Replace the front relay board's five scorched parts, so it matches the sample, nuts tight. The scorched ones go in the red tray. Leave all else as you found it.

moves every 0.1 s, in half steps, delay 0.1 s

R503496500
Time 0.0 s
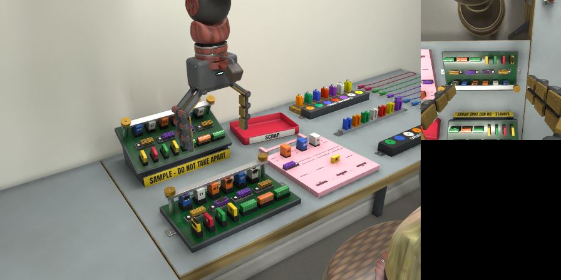C527 R499591430499600500415500447132e558463367

B503496500
B511486500
R504498501 B520474500
B524468500
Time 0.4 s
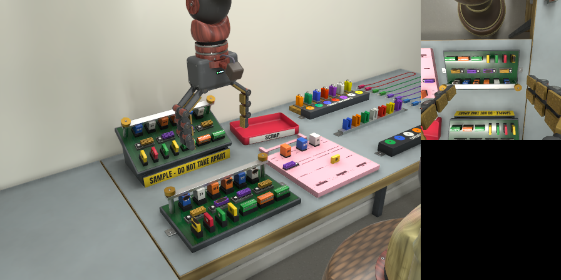C527 R500591433500600501415500447132e559463369

B521471500
B513482500
hold
hold
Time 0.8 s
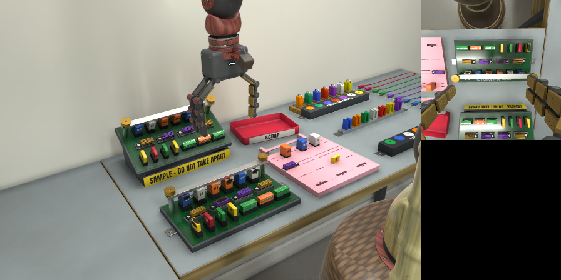C527 R505592448499600499415499447132e564463382

hold
hold
hold
hold
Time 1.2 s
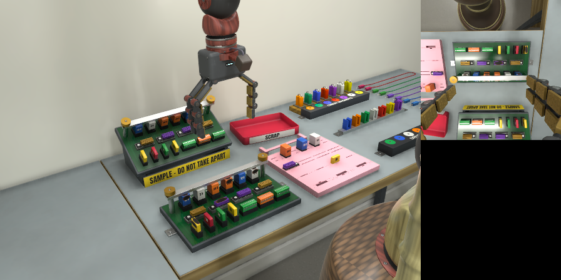C527 R504591445500600500415500447132e564463382

hold
hold
hold
hold
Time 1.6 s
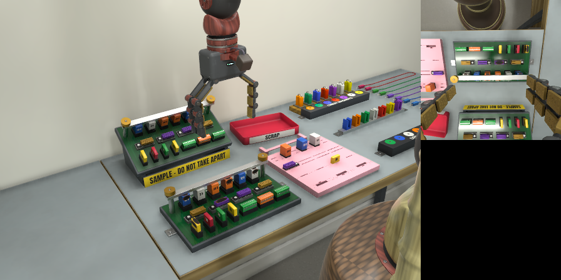C527 R504591445500600500415500447132e564463382

R479500494500512500460
R457504487500530500460
R438508479500562500460
R436512478500588500500
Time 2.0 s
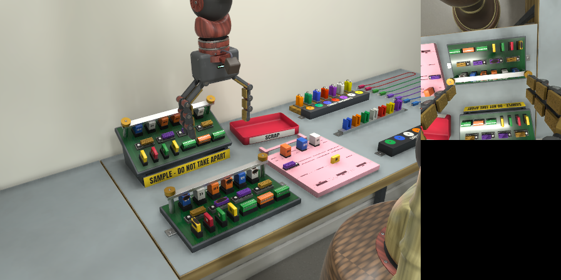C527 R499592444500600500409500459131e562463383

R436514478502604501460
R440516479502608501460
R442520480500608503460
R444524481500608503460
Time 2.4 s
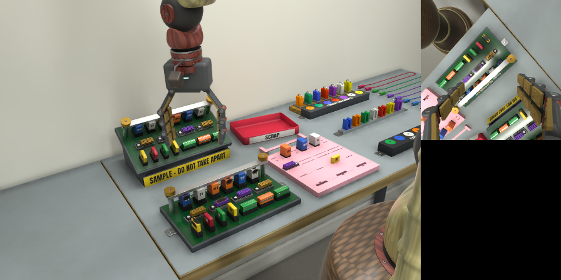C527 R485596439501600501404501529100e553466385

R445528483500608503460
R449536481502606501460
R455546483502602501460
R464554485502594501466
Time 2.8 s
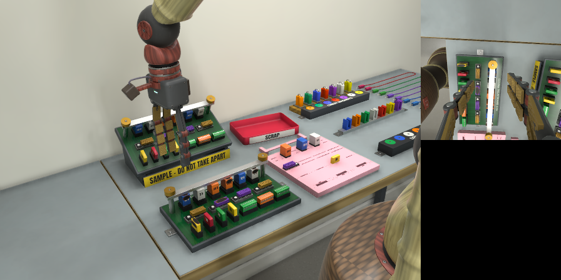C527 R474603436501600500449500586063e545470388

R476550492500564503500
R491540495500534503500
R500520500
hold
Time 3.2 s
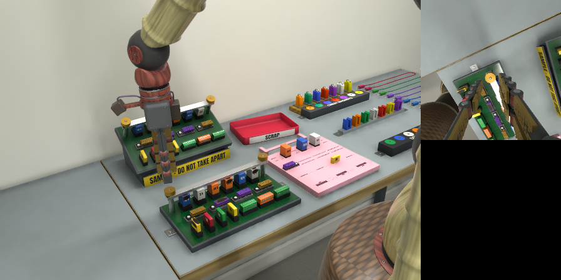C527 R469612434501600500485500599034e537475390

hold
hold
hold
hold
hold
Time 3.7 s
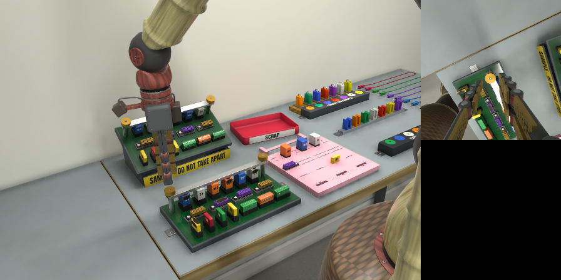C527 R469613434500600500486500599034e537476391

R504494498
hold
R504494498
hold
hold
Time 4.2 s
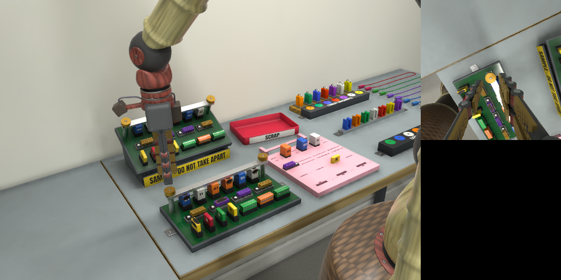C527 R469612434500600500486500599034e537475390

R503514500
R503530500
R504542498
R503536500
R503528500
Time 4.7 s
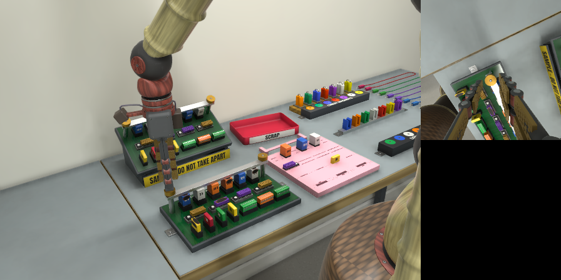C527 R469618434500600500486500599034e535478392

R504518498
R504508498
hold
R503496500
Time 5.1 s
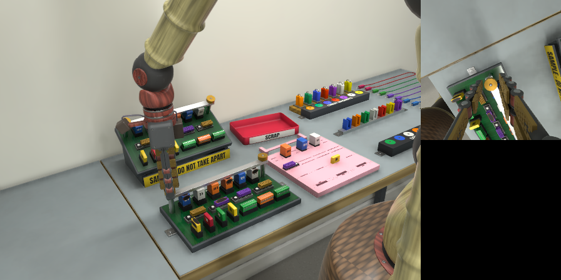C527 R469623434500600500486500599034e533480393

hold
hold
R503496500500500500480
hold
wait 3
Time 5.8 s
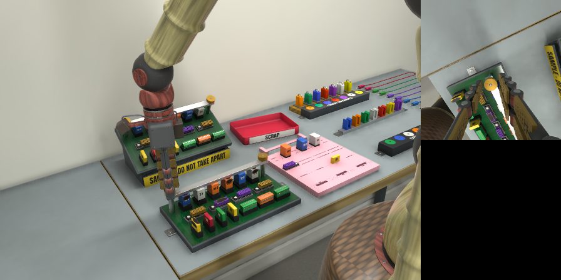C527 R469623434500600500486500599034e533480393

hold
hold
hold
hold
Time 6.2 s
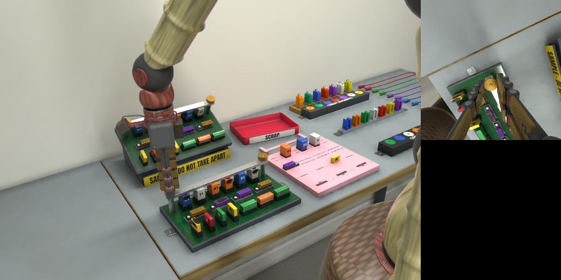C527 R469623434500600500486500599025e533480393

hold
R503496500500476500500
R503496500500432500500
R503496500500396500500
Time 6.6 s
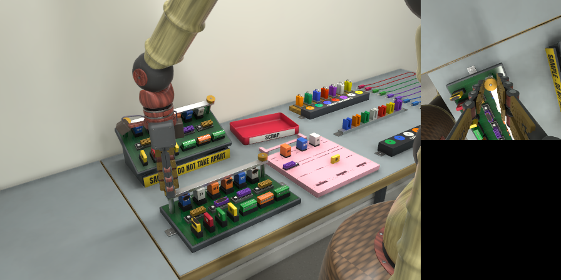C527 R469623434500600500476500597024e533480393

R503496500498384499500
R503496500497382500500
R501496498497380500500
R501496498498380499500
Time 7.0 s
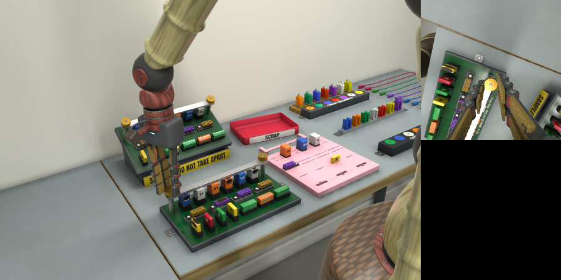C527 R469623434500600500414500550024e533480393

R501496498498382499500
R503496500498382499500
R503496500498382499500
R503496500498382499500
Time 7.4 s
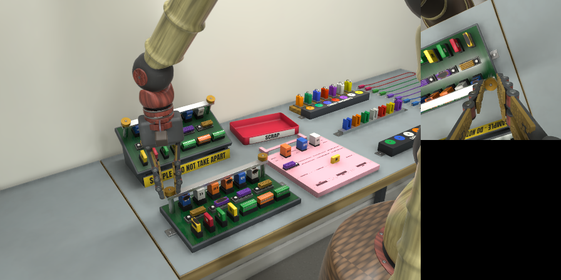C527 R469623434500600500404500471024e533480393

R503496500498382499500
R504496498498380499500
R504496498500380500500
R504496498500380500500
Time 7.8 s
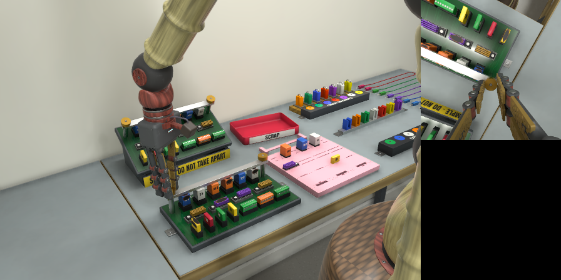C527 R469623434500600500456500410024e533480393

R504496501498382499500
R504496501498382499500
R504496501498382499500
R504496501497380500500
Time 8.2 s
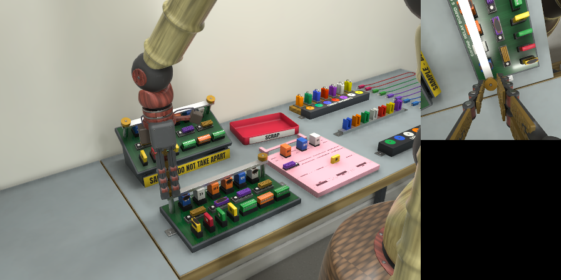C527 R469623434500600500536500407024e533480393

R504496501497380500500
R504496501498382499500
R503496502500382500500
R503496502500382500500
